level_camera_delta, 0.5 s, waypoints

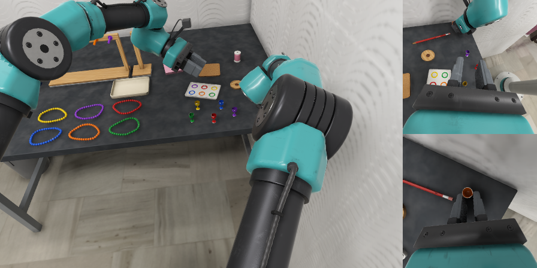R 222 603 674, 49 76 42, 65 1 -76, 17. L -38 456 699, 82 49 -29, -33 0 -94, 28. Camera 1431, -5 74 67, 100 6 0

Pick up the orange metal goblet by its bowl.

R468446501523442489499
